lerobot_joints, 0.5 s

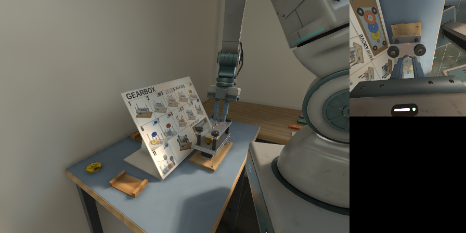R joints 26 26 -42 130 37 44 13, 252 -294 988, 7 17 -98, -94 33 -1, 22. Torso joints 601. Base. Camera 273 321 1231, 24 -90 -37, -97 -25 -1
{"j1.pos": 25.8, "j2.pos": 26.5, "j3.pos": -41.9, "j4.pos": 129.5, "j5.pos": 37.0, "j6.pos": 44.3, "j7.pos": 13.5, "grip.pos": 20, "t1.pos": 601.0, "forward.pos": 0.0, "left.pos": 0.0, "turn_left.pos": 0.0}

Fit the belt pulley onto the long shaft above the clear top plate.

{"j1.pos": 25.7, "j2.pos": 26.6, "j3.pos": -41.9, "j4.pos": 129.5, "j5.pos": 37.0, "j6.pos": 44.2, "j7.pos": 13.5, "grip.pos": 29, "t1.pos": 601.0, "forward.pos": -0.1, "left.pos": 0.0, "turn_left.pos": 0.0}
